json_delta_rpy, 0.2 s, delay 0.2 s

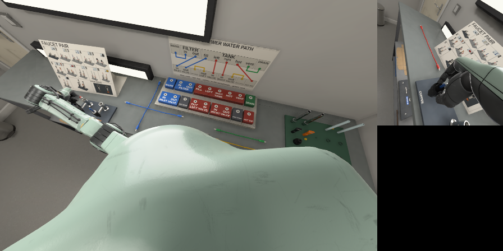R 710 484 990, 0 0 -100, 98 18 0, 13, tips 9 35 148, 23 80 150, 8 54 84, -13 50 75. Base. Camera 87 -21 1641, 38 -14 -91, -34 -94 0

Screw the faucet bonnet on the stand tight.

{"arm": {"grip": 0.20, "thumb": {"thumb_x": -0.5, "thumb_y": -10.9, "thumb_z": 1.7}, "index": {"index_x": -1.1, "index_y": 10.2, "index_z": 1.8}}}
